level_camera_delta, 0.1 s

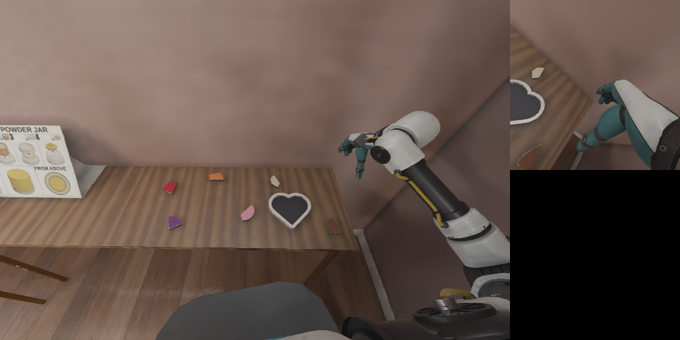R 312 452 443, 0 100 0, -17 0 99, 92, tips 15 -12 123, 19 106 124, 4 85 123, -13 95 123, -28 100 105. Base. Camera 691, 0 74 67, 100 0 0

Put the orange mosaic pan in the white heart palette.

R500500500500500500479t500500500i496500500m502458457r502445451l507440472
